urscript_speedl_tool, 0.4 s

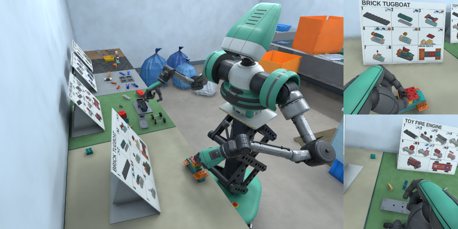R -116 606 1152, 3 90 -43, -100 2 -2, 30, tips 16 15 107, 16 78 108, 6 44 74, -10 40 66, -21 39 59. L 124 656 709, -27 78 56, 91 1 42, 3, tips 15 -34 124, 16 -60 125, 7 -45 63, -10 -43 56, -22 -42 51. Base. Camera 754, 0 51 86, 100 0 0

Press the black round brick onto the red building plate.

speedl(in_tool([0.000, 0.000, 0.000, 0.00, 0.00, 0.00]), a=5) # right
rq_move(175) # right
set_thumb([0.000, 0.000, 0.000]) # right
set_index([0.000, 0.000, 0.000]) # right
set_middle([0.000, 0.000, 0.000]) # right
set_ring([0.000, 0.000, 0.000]) # right
set_little([0.000, 0.000, 0.000]) # right
speedl(in_tool([-0.004, 0.001, 0.008, 0.00, 0.00, 0.00]), a=5) # left
rq_move(255) # left
set_thumb([0.000, 0.000, 0.000]) # left
set_index([0.000, 0.000, 0.000]) # left
set_middle([0.000, 0.000, 0.000]) # left
set_ring([0.000, 0.000, 0.000]) # left
set_little([0.000, 0.000, 0.000]) # left
set_base([0.000, 0.000, 0.000])
